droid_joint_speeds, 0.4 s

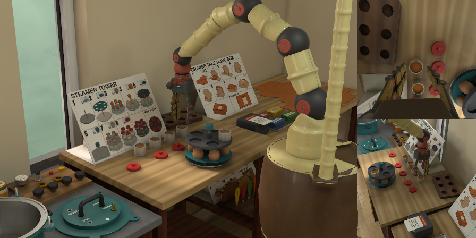R joints 31 26 27 79 0 49 85, 583 -324 85, -1 1 -100, -90 44 1, 61. Torso joints 226. Base. Camera 76 1824 928, 22 -91 -36, -97 -24 0

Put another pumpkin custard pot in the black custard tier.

[0.00, 0.05, 0.01, -0.03, 0.01, -0.03, -0.04, 0.54, 0.000, 0.000, 0.000, 0.000]
